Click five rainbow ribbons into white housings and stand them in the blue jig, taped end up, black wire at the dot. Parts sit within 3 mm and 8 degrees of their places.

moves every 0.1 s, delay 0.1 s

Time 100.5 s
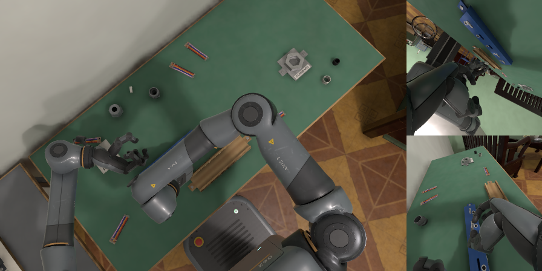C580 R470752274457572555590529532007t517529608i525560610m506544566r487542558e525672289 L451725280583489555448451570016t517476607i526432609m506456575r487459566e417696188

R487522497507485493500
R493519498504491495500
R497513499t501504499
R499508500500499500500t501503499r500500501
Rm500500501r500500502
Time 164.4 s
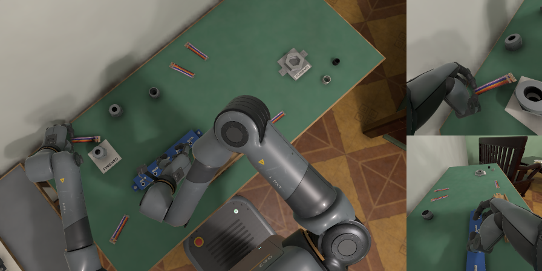C580 R472748279464578551589513544016t517524607i526569609m506544574r487540567e517648280 L382761289496600502525503403005t517471608i525442609m506456564r487458557e427713184

R508495505 L506446493512502518500
L509445492515504521500
L512448492518508523500
L514454491518512524500
L516461490517517523500
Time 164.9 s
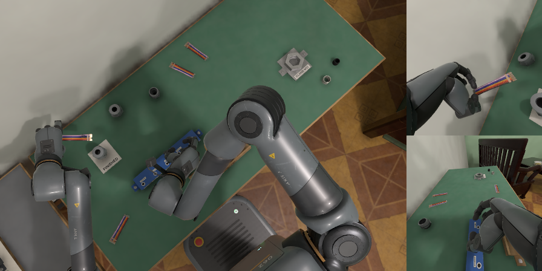C580 R476745282464578551589513543016t517524607i526569609m506544574r487540567e521645283 L384735286468592523515529406005t517471608i525442609m506456564r487458557e425718167

L518467489516521521500
L519475488513525520500
L520482489510527518500
L518490490506525514500
L515495491502522510500
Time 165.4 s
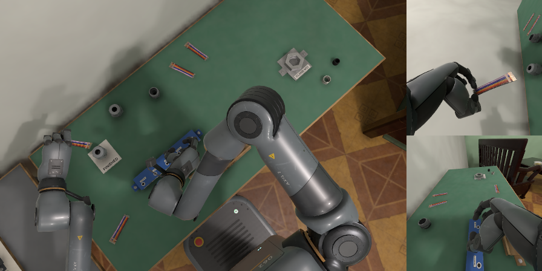C580 R476745282464578551589512543016t517524607i526569609m506544574r487540567e521645283 L395715282454561565460551424005t517471608i525442609m506456564r487458557e420711146

L513498491500521509500
L510500490499519507500
L506502489497516505500e488434508
L505502489496515505500e494454508
L507504490495517506500e497467510
